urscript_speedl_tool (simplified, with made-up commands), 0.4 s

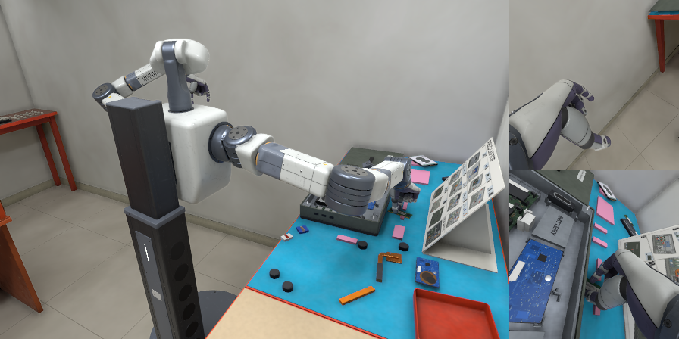R 470 612 971, 0 100 1, 70 -1 71, 7, tips 15 31 125, 16 60 126, 6 45 63, -10 42 56, -22 41 51. L -275 324 1532, 0 100 0, -72 0 -69, 51, tips 15 -2 125, 15 -92 125, 6 -43 75, -10 -40 66, -22 -39 59. Base. Camera 628, -2 41 91, 100 5 0

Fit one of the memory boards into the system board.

right: speedl(in_tool([0.000, 0.021, -0.089, 0.00, 0.00, -0.26]), a=5)
right: rq_move(255)
right: set_thumb([0.000, 0.000, 0.000])
right: set_index([0.000, 0.000, 0.000])
right: set_middle([0.000, 0.000, 0.000])
right: set_ring([0.001, 0.004, -0.002])
right: set_little([-0.001, 0.002, -0.002])
left: speedl(in_tool([0.000, 0.000, 0.000, 0.00, 0.00, 0.00]), a=5)
left: rq_move(119)
left: set_thumb([0.000, 0.000, 0.000])
left: set_index([0.000, 0.000, 0.000])
left: set_middle([0.000, 0.000, 0.000])
left: set_ring([0.000, 0.000, 0.000])
left: set_little([0.000, 0.000, 0.000])
set_base([0.000, 0.000, 0.000])
